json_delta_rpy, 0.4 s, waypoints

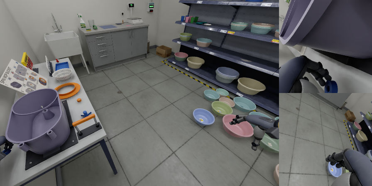R 349 -485 216, 0 0 -100, 100 0 0, 96, tips 15 -12 123, 21 106 124, 4 106 125, -13 107 122, -28 104 102. L 461 658 64, 1 35 -94, -100 2 0, 26, tips 15 -26 124, 24 -68 126, 6 -66 124, -10 -40 65, -21 -39 59. Base. Camera 135 -9 674, 76 -8 -65, -11 -99 0

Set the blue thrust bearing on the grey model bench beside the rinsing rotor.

{"right": {"position": {"x": -0.1, "y": -0.3, "z": -0.2}}, "left": {"position": {"x": -64.9, "y": -42.9, "z": 46.7}, "grip": 0.10, "thumb": {"thumb_x": 2.0, "thumb_y": -18.7, "thumb_z": -5.7}, "index": {"index_x": -1.9, "index_y": 13.8, "index_z": -4.0}, "middle": {"middle_x": -0.6, "middle_y": 8.3, "middle_z": -2.1}, "ring": {"ring_x": 0.0, "ring_y": 0.1, "ring_z": -4.3}, "little": {"little_x": 1.1, "little_y": 0.0, "little_z": -4.3}}, "base": {"forward": -0.1, "left": 0.0, "turn_left": 0.0}}
